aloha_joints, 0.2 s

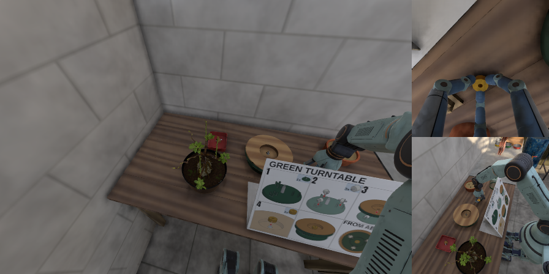R joints 18 33 91 4 46 -45, 496 -170 24, 0 0 -100, 91 41 0, 23, tips 0 -19 146, 17 10 146, -18 10 146. Torso joints 198. Base. Camera 53 230 644, 64 17 -75, 26 -96 0
[0.316, 0.579, 1.589, 0.075, 0.796, -0.787, 0.16, 0.000, -0.019, 0.146, 0.017, 0.010, 0.146, -0.018, 0.010, 0.146, 0.198, 0.000, 0.000, 0.000]

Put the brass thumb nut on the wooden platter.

[0.304, 0.525, 1.583, 0.068, 0.856, -0.863, 0.06, 0.000, -0.011, 0.142, 0.006, 0.004, 0.141, -0.007, 0.004, 0.141, 0.198, 0.000, 0.000, 0.000]
